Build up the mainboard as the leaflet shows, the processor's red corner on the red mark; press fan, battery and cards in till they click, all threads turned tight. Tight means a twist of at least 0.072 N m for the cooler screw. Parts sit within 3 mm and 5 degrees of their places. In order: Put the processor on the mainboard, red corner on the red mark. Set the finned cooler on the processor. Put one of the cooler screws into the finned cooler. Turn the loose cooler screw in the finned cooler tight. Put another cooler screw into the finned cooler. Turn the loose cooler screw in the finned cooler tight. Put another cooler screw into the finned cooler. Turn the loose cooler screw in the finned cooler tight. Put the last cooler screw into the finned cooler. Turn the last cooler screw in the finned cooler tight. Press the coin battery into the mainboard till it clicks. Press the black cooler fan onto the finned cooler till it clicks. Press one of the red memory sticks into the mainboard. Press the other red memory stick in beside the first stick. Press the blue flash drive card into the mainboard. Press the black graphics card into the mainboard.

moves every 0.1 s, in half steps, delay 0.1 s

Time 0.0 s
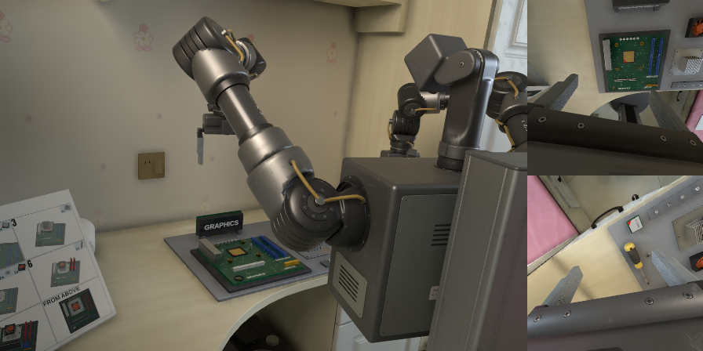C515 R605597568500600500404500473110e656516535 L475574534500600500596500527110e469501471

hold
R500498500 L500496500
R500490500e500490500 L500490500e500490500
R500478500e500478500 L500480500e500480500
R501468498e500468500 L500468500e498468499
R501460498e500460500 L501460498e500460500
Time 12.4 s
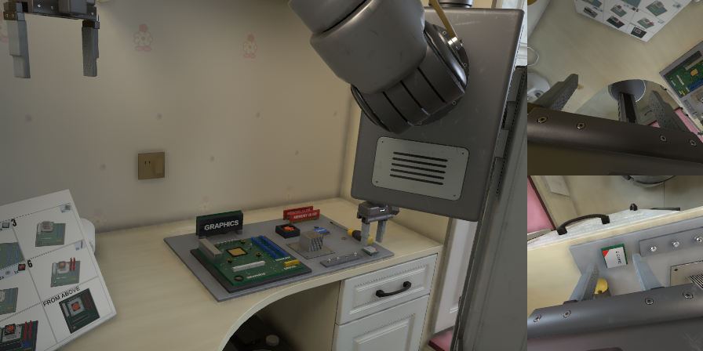C515 R590636560500600500415500447054e622516583 L421514415500600500542500591110e466441370

R500514500
R500528500
R501532498
R501524498
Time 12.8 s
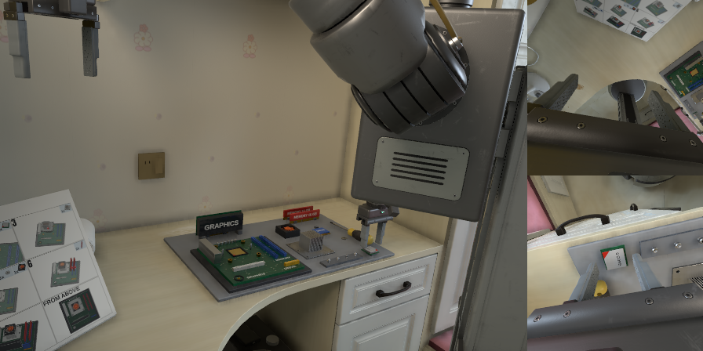C515 R590639560500600500415500447054e620518583 L422514415500600500542500591110e466441370

R500514500
hold
hold
R501498498500502500475
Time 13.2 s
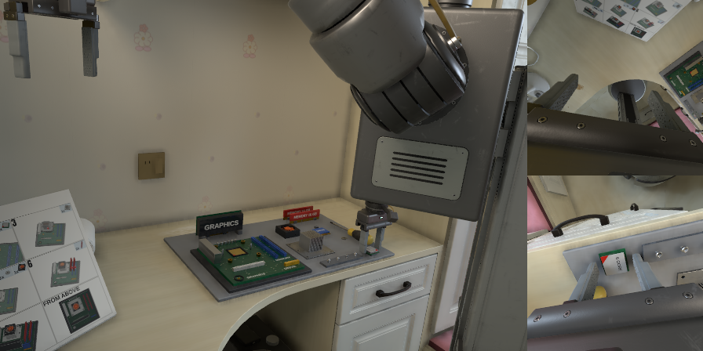C515 R590642560500600500415500447054e618520583 L421514416500600500542500591110e466441370

hold
hold
hold
R500500500
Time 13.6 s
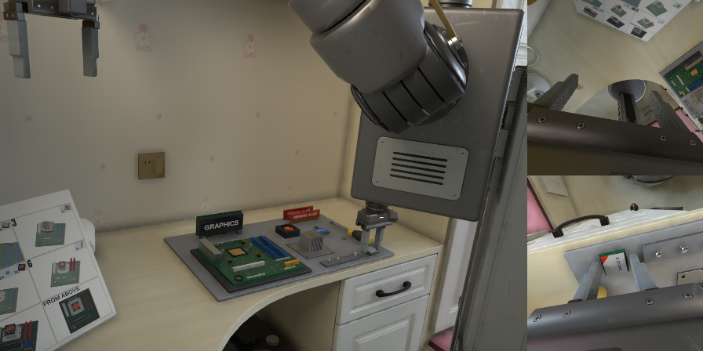C515 R590642560500600500415500448034e619520583 L421514415500600500542500591110e466441370

hold
hold
R500500500500500500494
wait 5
R491466498500490500500
R480436497500476500500
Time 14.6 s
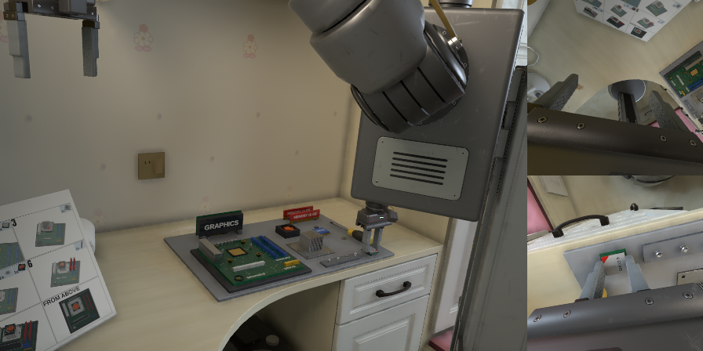C515 R590640559500600500416500446033e619519583 L421514415500600500542500591110e466441370

R454424491500448500500
R432436487498420499500
R415458483498400499500
R412480484498398499500e430524517
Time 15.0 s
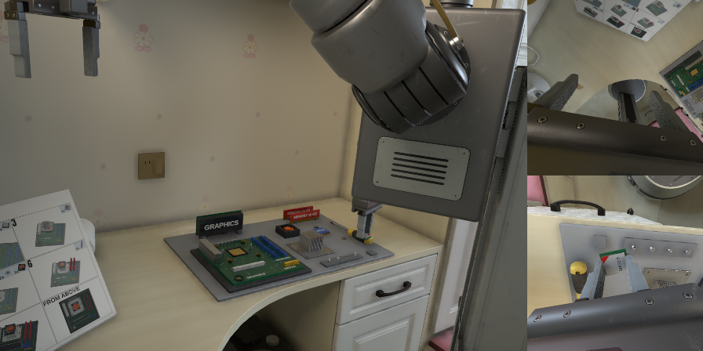C515 R581628558500600500442500419033e620516584 L422514415500600500542500591110e466441370

R415496483500398500500e419530514
R419500484500398500500e419528511
R426500485500400500500e426522509
R429498484499400502500e426516505
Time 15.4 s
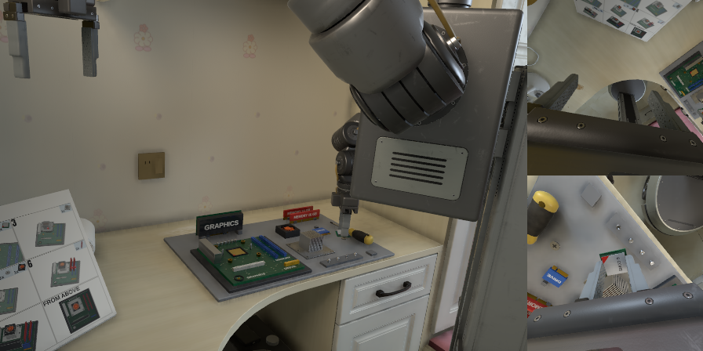C515 R563627554501600500516500401033e602522587 L421514416500600500542500591110e466441370

R431500485500398500500
R431500485500398500500
R430500487500398500500
R432500487499398502500
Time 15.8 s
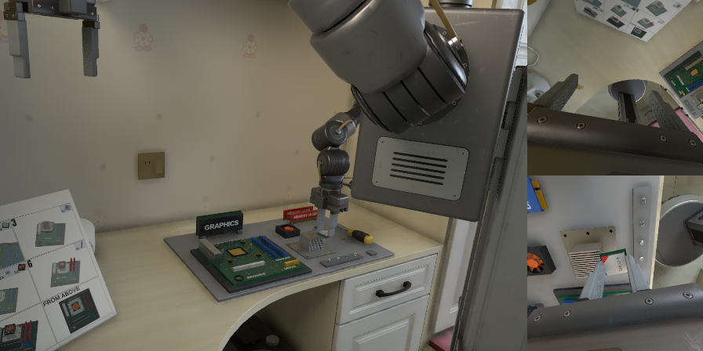C515 R549627551501600500576499434033e587525586 L421514415500600500542500591110e466441370

R434500485499398502500e430504493
R435500486500398500500
R432500487502398501500
R435500486500400500500
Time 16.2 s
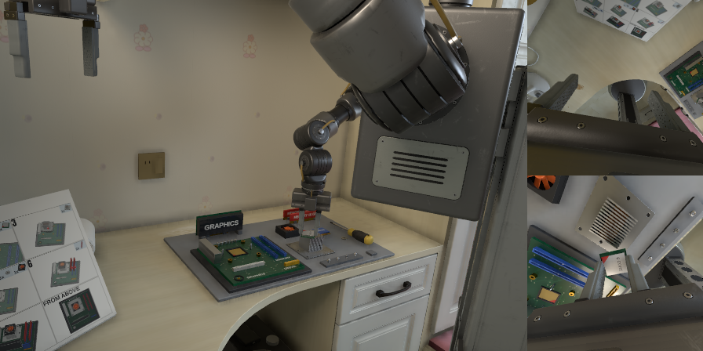C515 R538627549501600500599499490033e577526585 L422514415500600500542500591110e466441370

R432498487499398502500
R432498487500398500500e432494484
R432500487500398500500e430494480
R429500484500398500500e427488477
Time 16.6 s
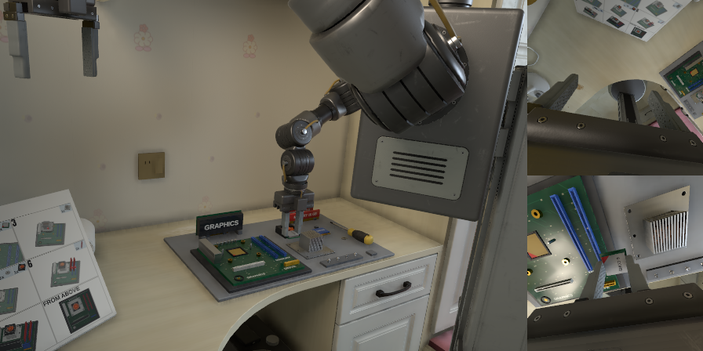C515 R524627546500600500584500555033e564526582 L422514415500600500542500591110e466441370

R428500486499398502500
R424498485499398502500
R422500484499398502500
R419500481500400500500
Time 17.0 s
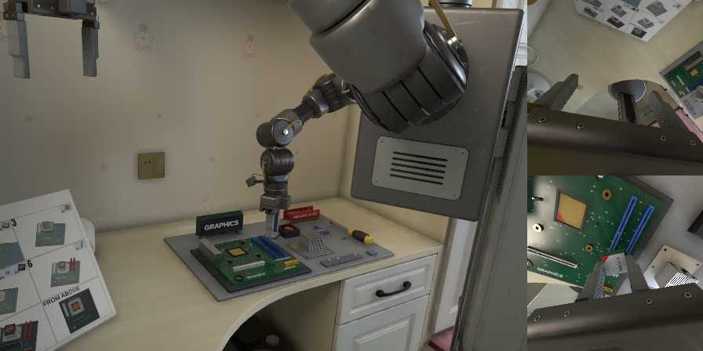C515 R510627543500600499529500596033e550524577 L421514415500600500542500591110e466441370

R410506483502398501500
R406514482502400501500
R422530484500420500500
R442540487499444502500
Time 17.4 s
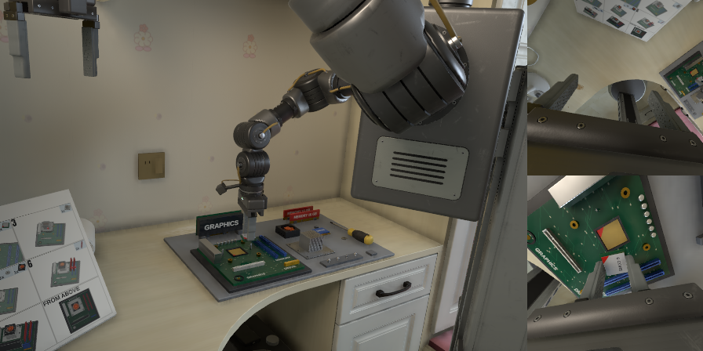C515 R491630539501600500458500591033e532524565 L421514415500600500542500591110e466441370

R472538494499472502500
R491526498
R500512500
R502504501
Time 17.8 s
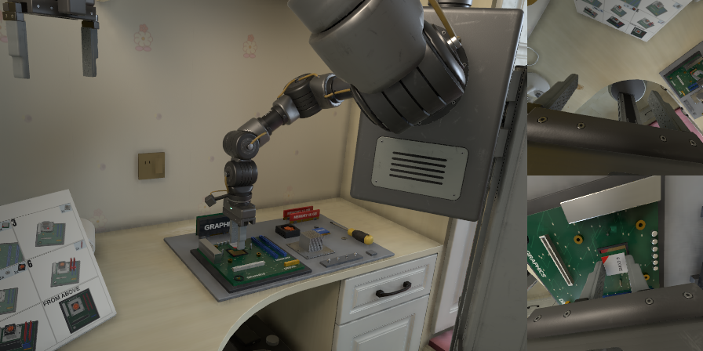C515 R487636538500600499447501585033e529528561 L422514416500600500542500591110e466441370

hold
hold
R500506500
R502514501
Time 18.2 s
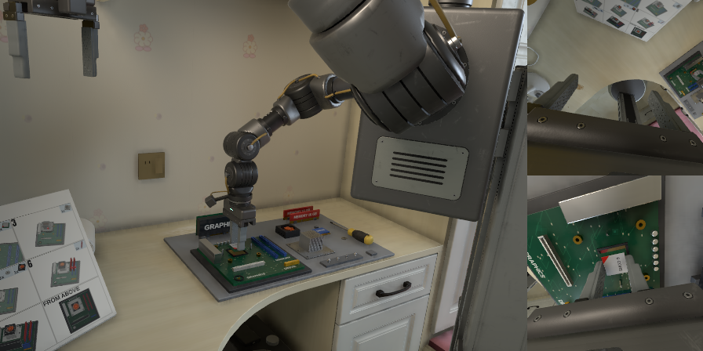C515 R487636538500600500448500585033e529528561 L421514415500600500542500591110e466441370

R502518501
R500516500
R498510499
Re495498496
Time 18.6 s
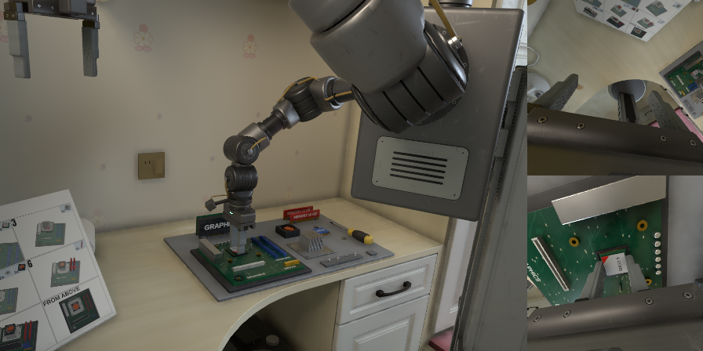C515 R487639538500600499448501585033e529530560 L422514415500600500542500591110e466441370

hold
hold
hold
R500500500500500500511
hold
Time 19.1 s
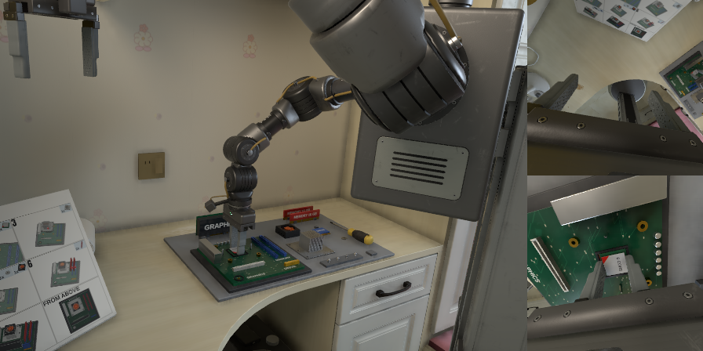C515 R487639538500600499448501585033e528529560 L421514415500600500542500591110e466441370

hold
hold
R501496498
R501488498
R511474506
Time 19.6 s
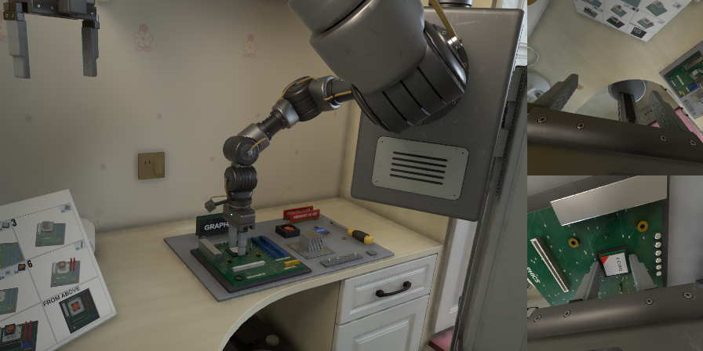C515 R487639538500600500448501585044e528529560 L421514415500600500542500591110e466441370

R529460512
R558458523500500500526
R588466536
R612478547
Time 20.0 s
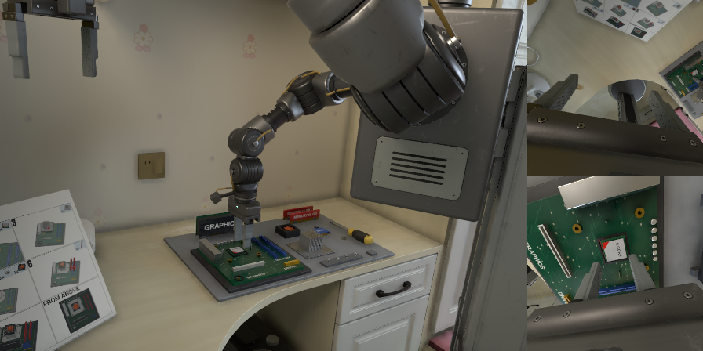C515 R494632541500600500448500585044e537523569 L421514415500600500542500591110e466441370

R621486549500498500500
R621490549
R619490548
R618490546e607476543
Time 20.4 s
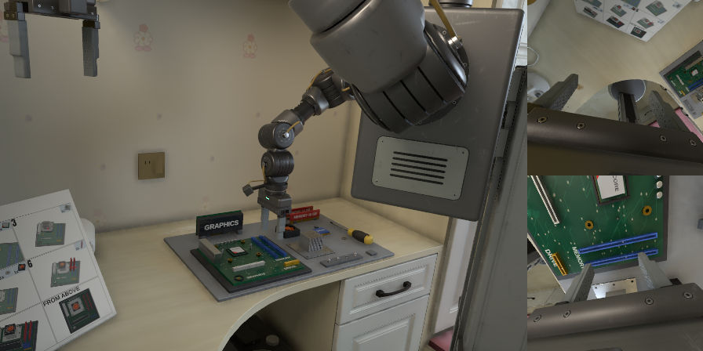C515 R515629550500600500447500585070e552520579 L422514416500600500542500591110e466441370

R616492545e616486535
R600492540e615496527
R580494533
R550496520
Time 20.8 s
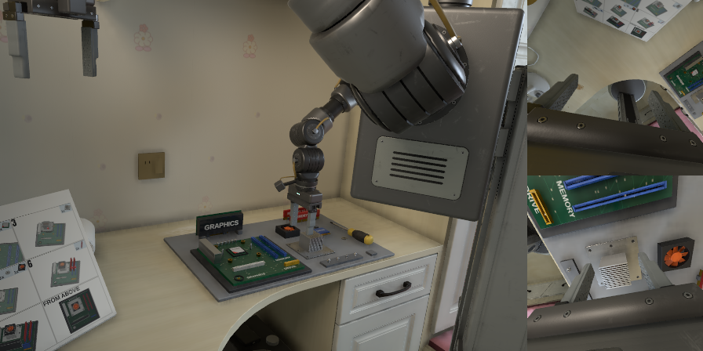C515 R537628559500600500447500585070e575518587 L421514415500600500542500591110e466441370

R521498508
hold
hold
hold
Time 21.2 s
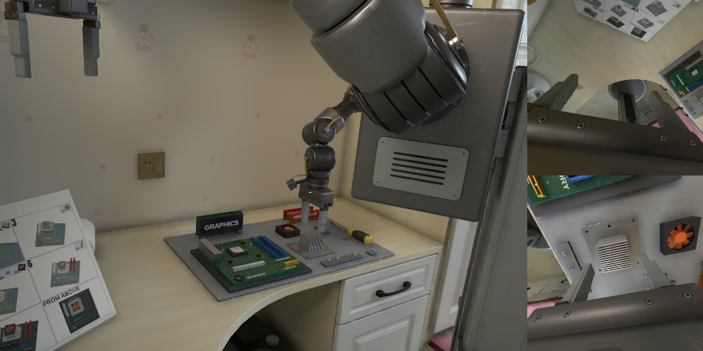C515 R543627561500600500447500585070e583517588 L422514415500600500542500591110e466441370

hold
hold
R503528500
R503552500
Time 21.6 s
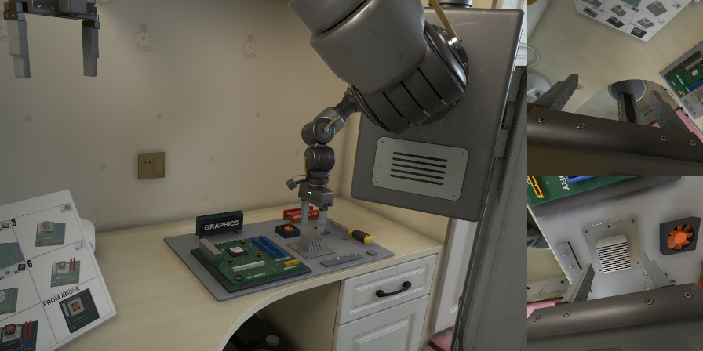C515 R543627561500600500447500585070e582517588 L422514415500600500542500591110e466441370

R504560498
R502546501
R500526500
hold
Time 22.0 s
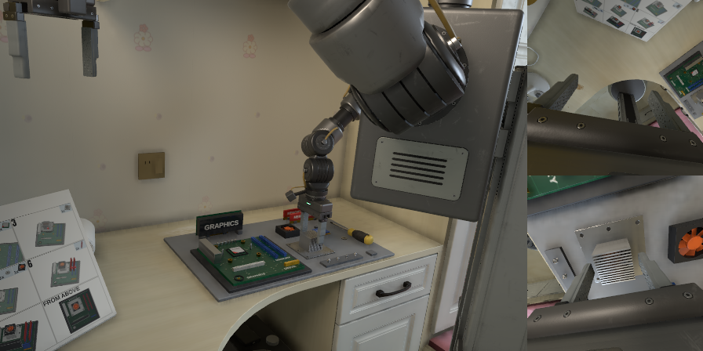C515 R544637561500600500447500585070e580523586 L421514415500600500542500591110e466441370

R501500498
R501498498500500500474
hold
R500500500
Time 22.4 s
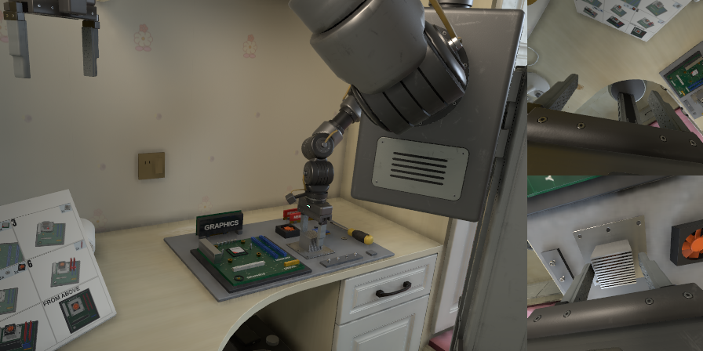C515 R544638561500600500447500585060e580524586 L422514415500600500542500591110e466441370

hold
hold
hold
R486474495500500500490
R467448488
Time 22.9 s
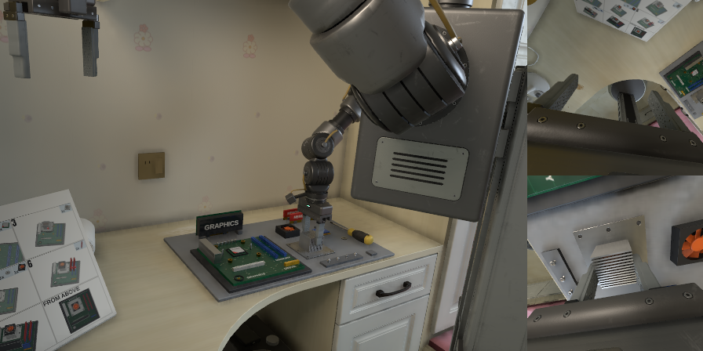C515 R544638561500600500447500585052e580524586 L422514415500600500542500591110e466441370

R430436473
R405444461
R382458451e382484474
R373468452e375488463
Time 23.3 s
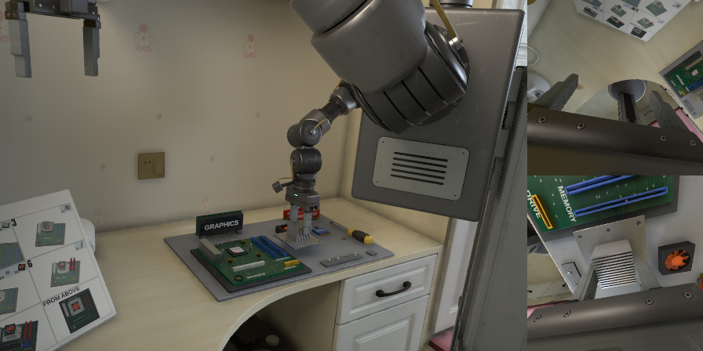C515 R527626554500600500447500585052e565519584 L422514415500600500542500591110e466441370

R376476452
R376478452500502500500
R379480448
R383482452
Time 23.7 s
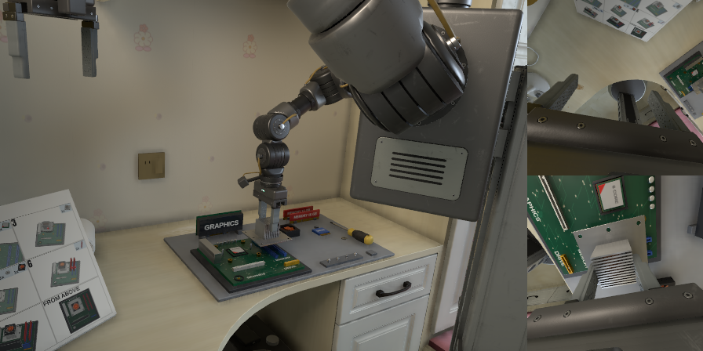C515 R506623546501600500447501585052e548519577 L421514416500600500542500591110e466441370

R403492459
R429506471
R462514484
R486514495500500503500
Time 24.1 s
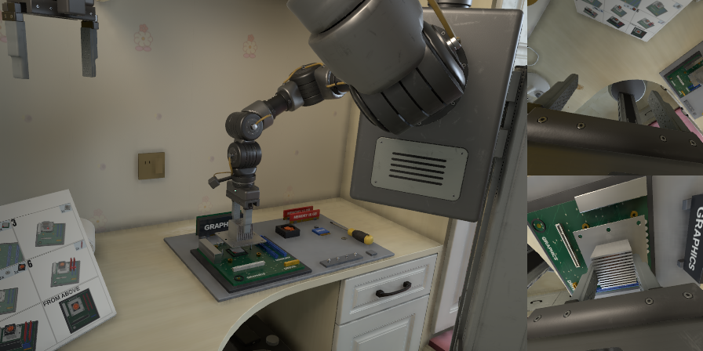C515 R487623538501600500447501585052e531520565 L421514415500600500542500591110e466441370

hold
R503502500
hold
hold
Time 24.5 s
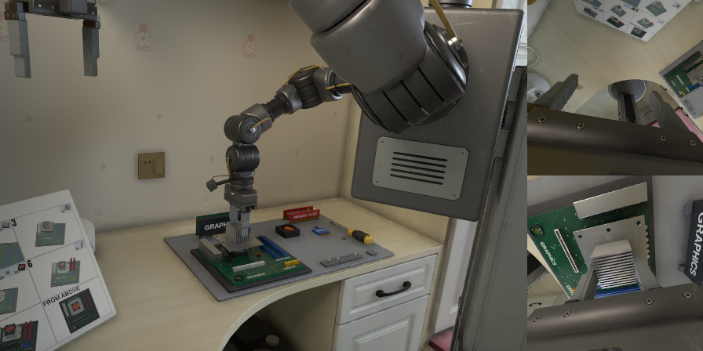C515 R488625539500600500448500585052e531521565 L422514416500600500542500591110e466441370

hold
hold
hold
R502506501
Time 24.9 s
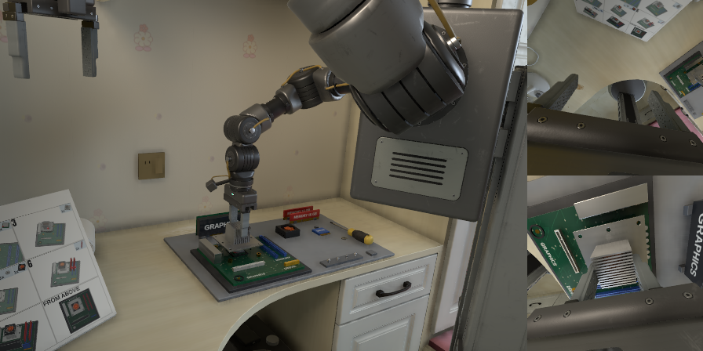C515 R487625538500600500447500585052e531521565 L421514415500600500542500591110e466441370

R503516500500498500500
R503522500
R501520498
R500520500
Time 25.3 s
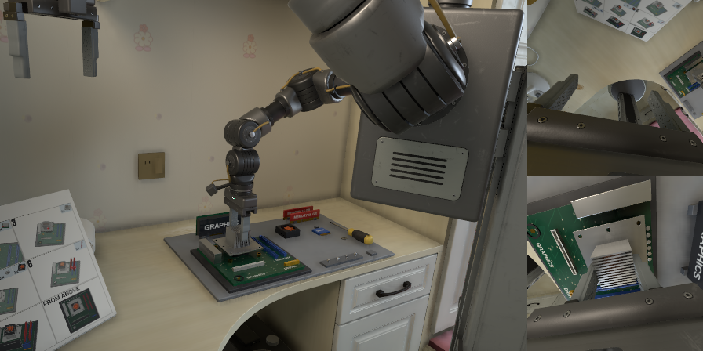C515 R488629538500600500447500585052e530524564 L421514415500600500542500591110e466441370

R502518501
R502510501
hold
hold
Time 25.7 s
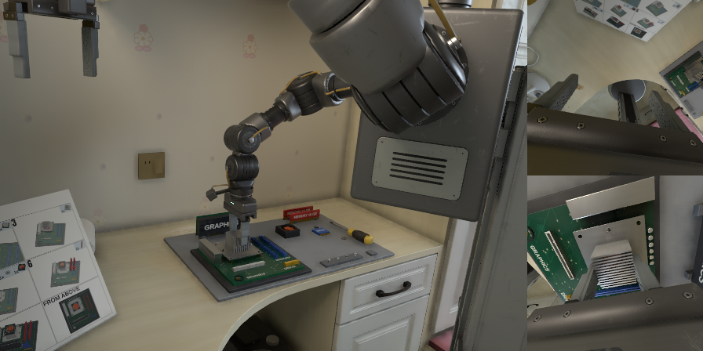C515 R488631539500600500447500585052e530526563 L421514415500600500542500591110e466441370

hold
R501500498500500500515
hold
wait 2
R500486500
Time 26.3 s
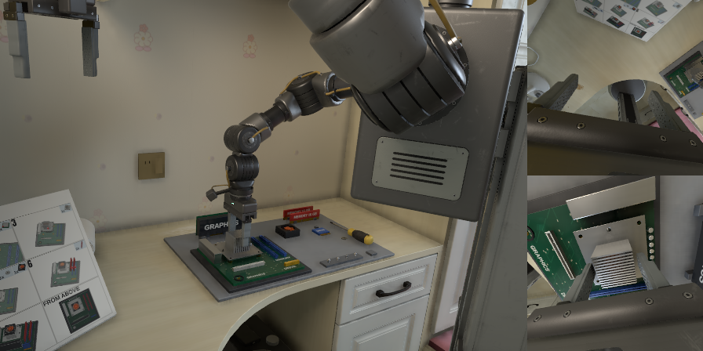C515 R488631538500600500447500585067e530526563 L421514415500600500542500591110e466441370

R500462500
R512438501500508500500
R536426499500518500500
R571438499501540498500
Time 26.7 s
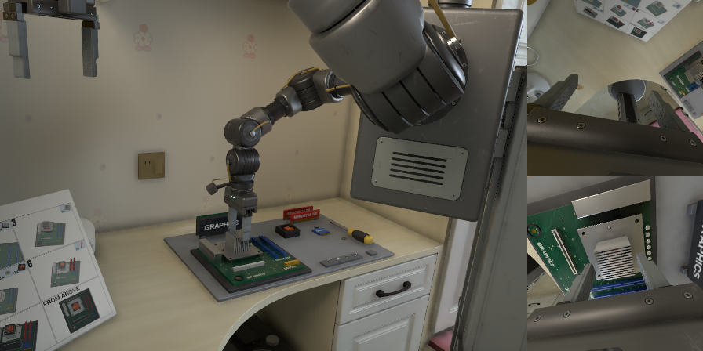C515 R488625538500600500448500585067e531522566 L421514415500600500542500591110e466441370

R607466498501564498500e567482551
R625494497500584500460
R628510496500594500460
R622514497498598499460
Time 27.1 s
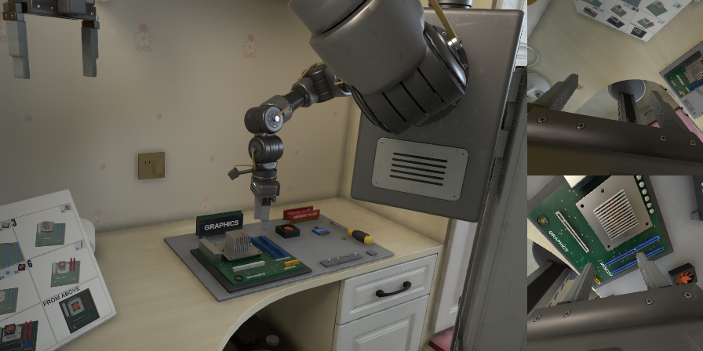C515 R509617538500600500492500600055e548519577 L421514415500600500542500591110e466442370

R621518496498598499500
R622518497500598500500
R625520497501598498500
R622530497498592499500e590520517
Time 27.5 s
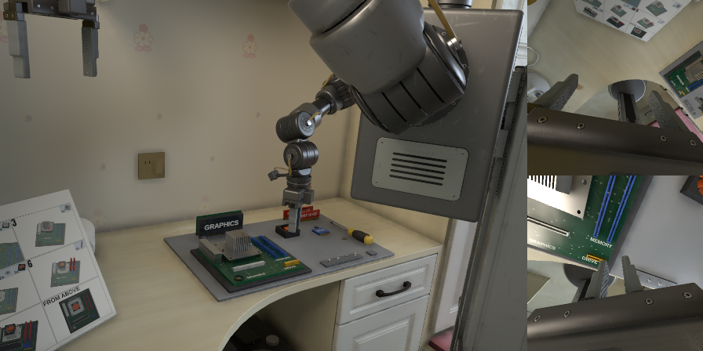C515 R530620538500600500547500588022e561523582 L421514415500600500542500591110e466442370

R612550497498582499500
R585562497500560500500
R551566499501534498500
R520550500500512500500
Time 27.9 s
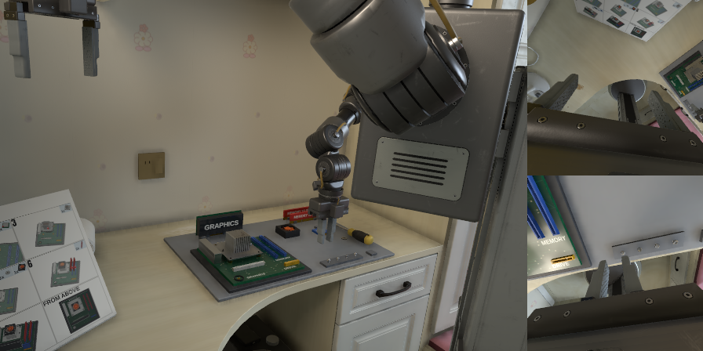C515 R552629537500600500587500550022e578529585 L422514415500600500542500591110e466441370

hold
R500506500500500500500
hold
hold
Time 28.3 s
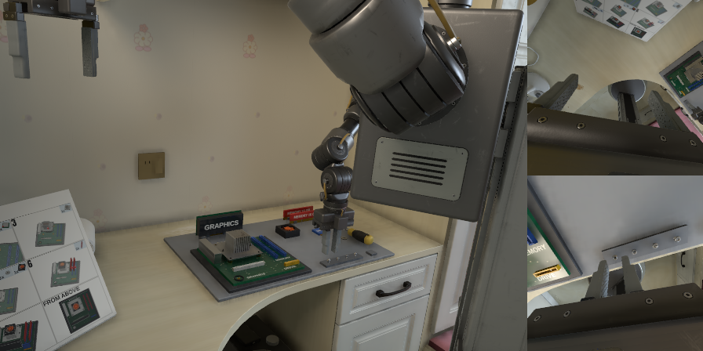C515 R554636537500600500589500545022e580533584 L421514415500600500542500591110e466441370

hold
hold
R498516499
R498532496
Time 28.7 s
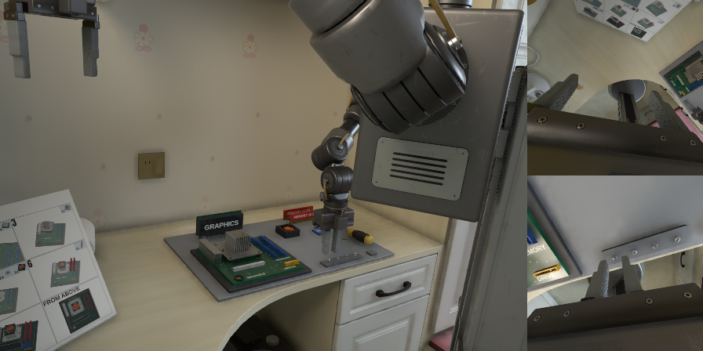C515 R554636537500600500589500545022e580533584 L421514415500600500542500591110e466441370

R501534496
R500524497
R500514500
hold
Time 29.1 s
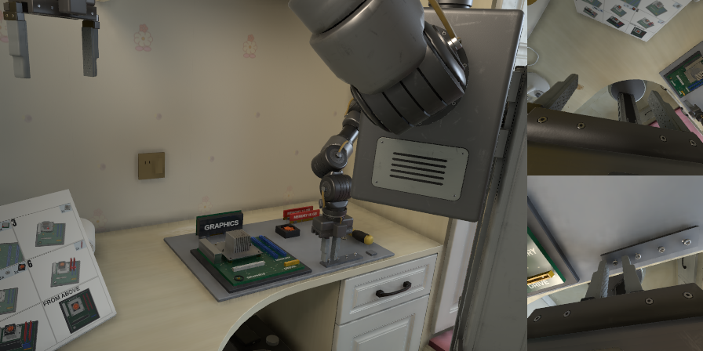C515 R554642537501600500589499545022e579536583 L421514415500600500542500591110e466441370

hold
R500498500500500500485
hold
hold
hold
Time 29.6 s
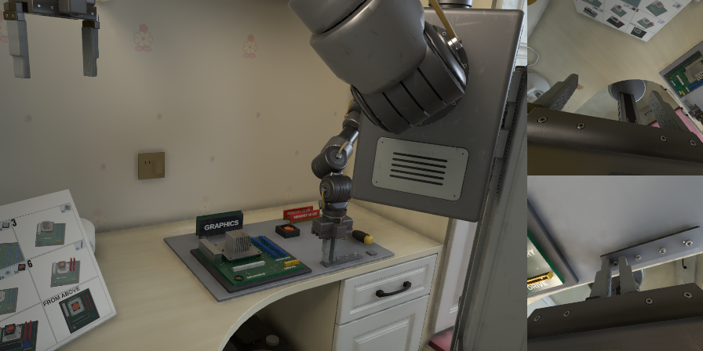C515 R554642537501600500589499545009e580537582 L421514415500600500542500591110e466441370

hold
R500500500500500500497
hold
hold
R500484500
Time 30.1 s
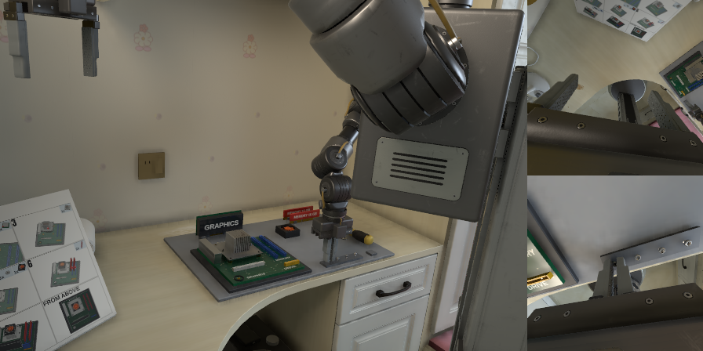C515 R554642537501600500589499545008e580536582 L422514415500600500542500591110e466441370

R498466499
R496440499
R488420499500492500500
R463402502500462500500e466440512
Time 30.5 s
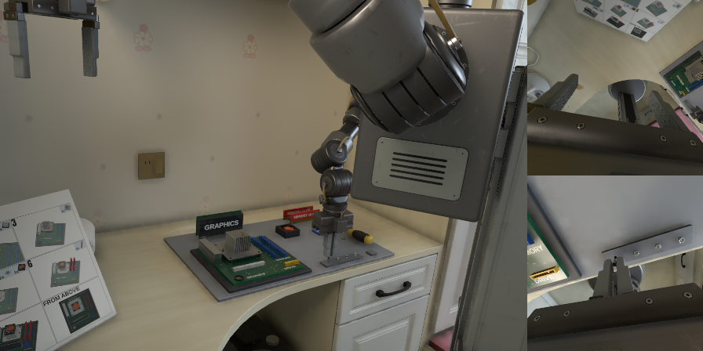C515 R554636537500600500589500545008e580533584 L421514415500600500542500591110e466441370

R436402505500428500500e442436507
R410428507500406500500e422448494
R394458508501398498500
R388482508501396498500
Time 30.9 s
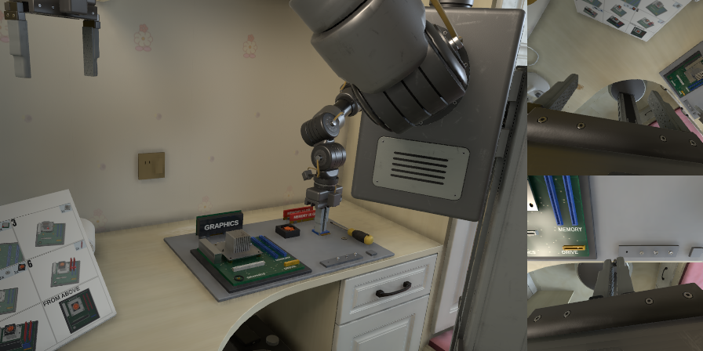C515 R541617538500600500558500581008e567521584 L422514415500600500542500591110e466441370

R392492506500398500500
R400496507500398500500
R401496505499396502500e432486474
R402496507500396500500e430478473
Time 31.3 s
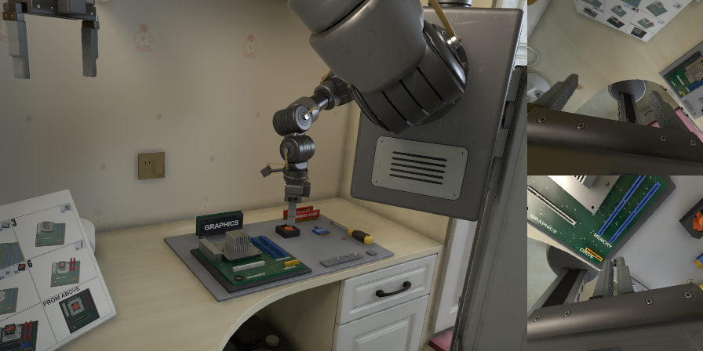C515 R520616539500600500492500600008e552519579 L421514415500600500542500591110e466441370

R402496507500398500500
R398494506500396500500
R397496507499396502500
R393498509499394502500
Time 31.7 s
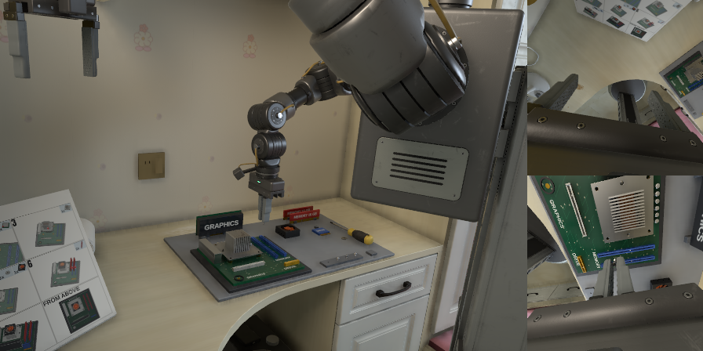C515 R500615540501600500430500571008e539515572 L421514415500600500542500591110e466441370

R391504508500398500500
R391530508502400501500
R398558506502408501500
R431576505502436501500
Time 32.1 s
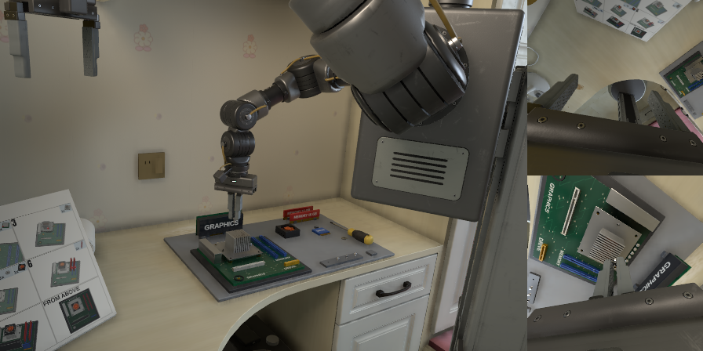C515 R481617541500600500402500519008e527514563 L422514415500600500542500591110e466441370

R466572502500470500500
R492554501499492502500
R500532503
R502514501
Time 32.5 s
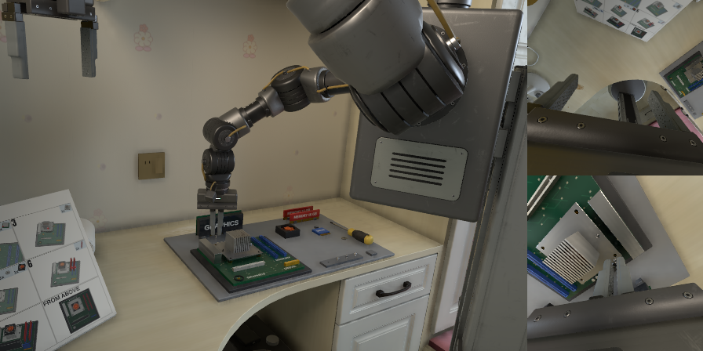C515 R471630542501600500401501490008e519523553 L421514415500600500542500591110e466441370

hold
hold
hold
hold
